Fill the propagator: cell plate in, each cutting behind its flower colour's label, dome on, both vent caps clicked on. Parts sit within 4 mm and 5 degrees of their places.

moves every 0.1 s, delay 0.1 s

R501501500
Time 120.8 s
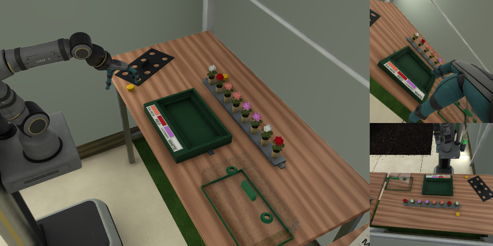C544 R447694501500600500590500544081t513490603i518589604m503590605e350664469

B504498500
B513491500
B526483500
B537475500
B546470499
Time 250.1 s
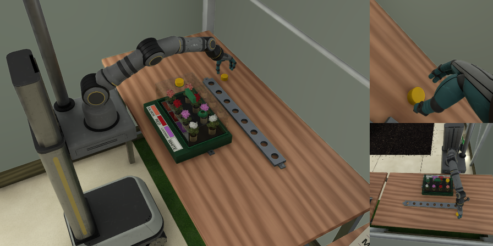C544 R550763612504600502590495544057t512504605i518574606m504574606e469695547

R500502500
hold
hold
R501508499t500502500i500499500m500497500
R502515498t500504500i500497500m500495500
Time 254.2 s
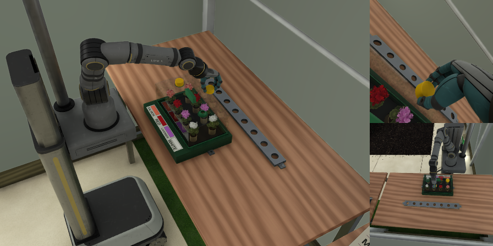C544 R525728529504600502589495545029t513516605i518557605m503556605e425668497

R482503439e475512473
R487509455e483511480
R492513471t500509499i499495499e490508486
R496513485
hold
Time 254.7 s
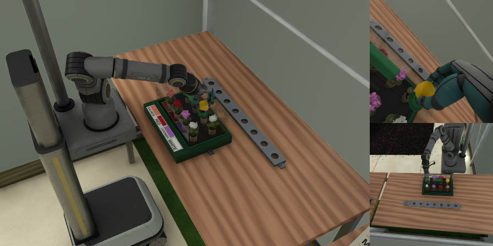C544 R519729510504600503589495545029t513515605i518557605m503556605e418671490

hold
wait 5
R501501501
hold
hold
R501505501500501501500
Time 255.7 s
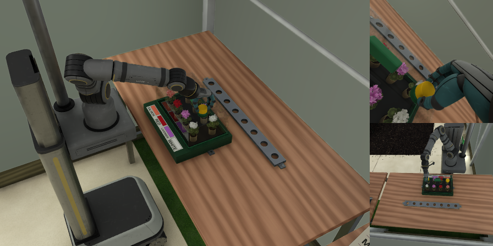C544 R519731509504600502589496545029t513515605i517557605m503556605e418672489

R501508500
R501510500
R501509500500500501500
R501508500
R501507500
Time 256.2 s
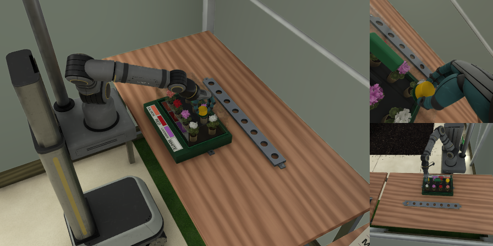C544 R519733509503600502590497544029t513515605i517557605m503556605e419672489

hold
hold
hold
R500501500t500507499i500497499m500497499
R500500500t500502500i500499500m500499500
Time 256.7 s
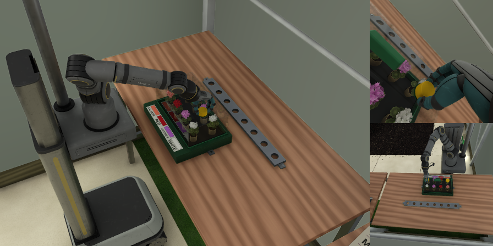C544 R519734509502600502590497544029t513515605i517557605m503556605e419672489

Rt500499500i500501500m500501500
R501498500t500499500i500501500m500501500
R501495500t500498500i500502500m500502500
R501490501t500497500i500502500m500502500
R500489500t500495500i500506500m500506500
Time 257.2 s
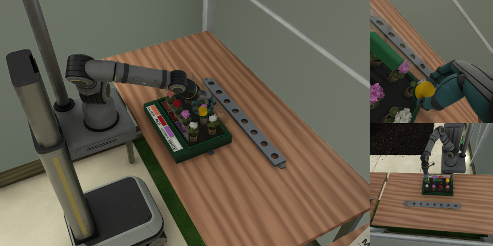C544 R519733508502600502590497544034t513513605i517560606m503558606e419672489

R499489500t500499500m500507500
R499492500t500502500
hold
hold
hold
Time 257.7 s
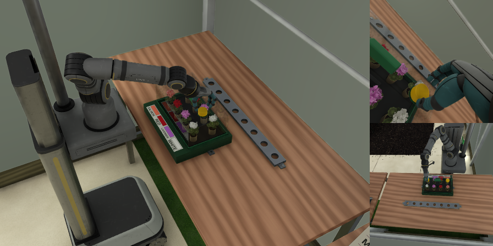C544 R518729508502600502590497544041t513512605i517565606m503566606e418672490

hold
R501501500t500505500i500497500m500496500
R501500500t500507500i500494500m500494500
Rt500507500m500494500
R501501501t500507500i500494500m500494500
R501502501t500506500i500494500m500494500
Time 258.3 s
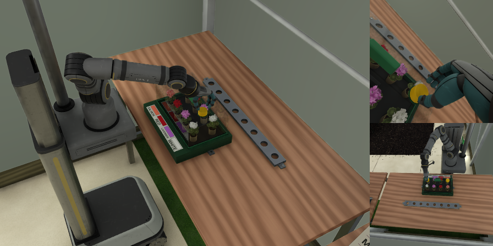C544 R518729508502600502590497544028t513519605i517560606m503560606e418671490

Rt500506500i500494500m500494500
R501503500t500506499i500494499m500494499
Rt500507499i500494499m500494499
Ri500495500m500494500
Rt500504500i500496500m500495500
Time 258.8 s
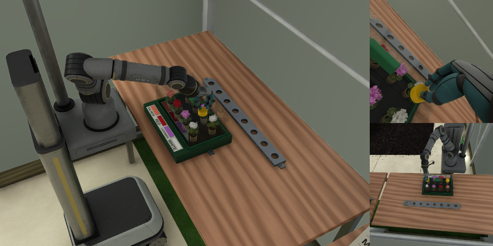C544 R519729508502600502590497544008t513529604i517550605m503549605e418672490

R500502500t500504500i500496500m500495500
R500503500t500504500i500495500m500495500
R500505500t500504500i500496500m500495500
R500506500t500504500i500495500
R500509500t500503499i500497499
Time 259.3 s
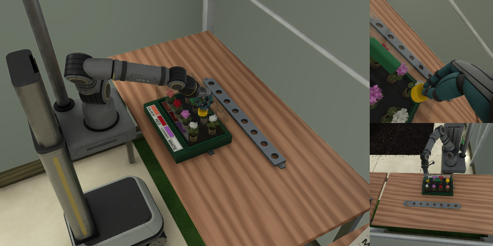C544 R518730508502600502590497544000t513534605i517544606m503542605e418672490

R500510500t500508497i500494497m501497498
R500511500t501511496i499492497m501497498
R501512500t501512496i499493497m500497498
R501513500
R501513500
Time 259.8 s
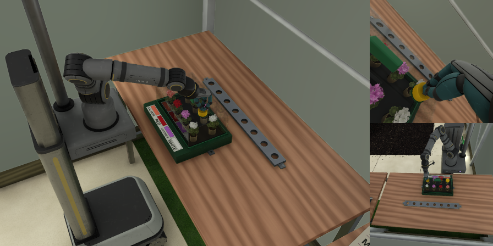C544 R518731508503600502590496544000t512536604i517541605m503540604e418672489

Rt501510496
R502513500t501510497i500494498
Rt502510497
hold
Rt501508497i500495498m501499500
Rt501507497i500495498
Ri500496498
Rt501509497i499495498m500498499
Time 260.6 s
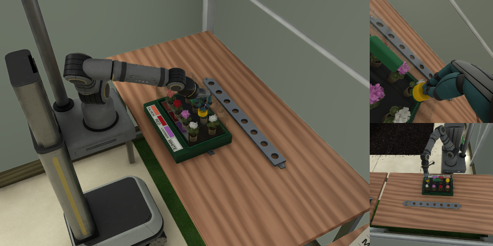C544 R518731508503600502590497544000t512536604i518541605m504541605e419672489

R502510500i499496498
R502501500t500498500i500506501m499508501
R502489500t500479502i501523502m500525502
R501473500t501470501i501531500m499535501
R500458500t500470500i500530498m500526500
R499458500t500482499i499517498m500514499
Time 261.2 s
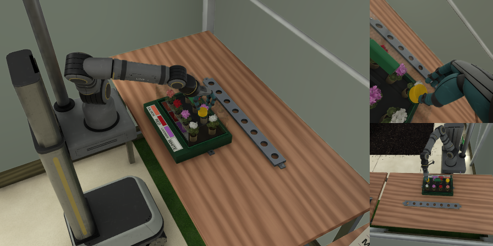C544 R518725508502600502590497544048t513510606i518569606m503572606e417671491

R500466500m501504499
R501479501
hold
hold
hold
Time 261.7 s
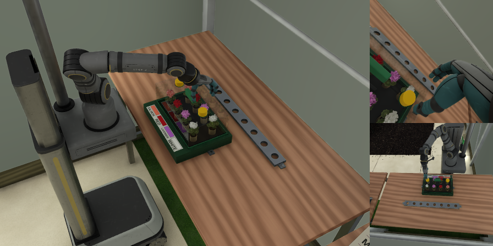C544 R518715508502600502590497544062t512502605i518576605m504576605e417670492

hold
hold
hold
hold
hold
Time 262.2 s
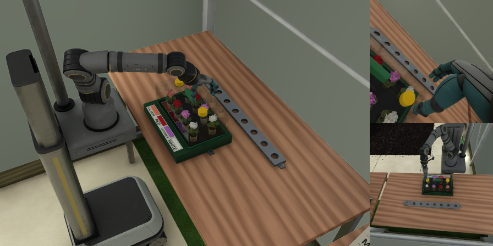C544 R518715508502600502590497544062t512502605i517576605m504576605e417670492

hold
hold
hold
hold
hold
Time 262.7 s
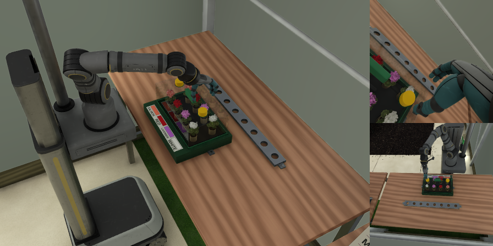C544 R518715508502600502590497544062t512502605i517576605m504576605e417670492

done
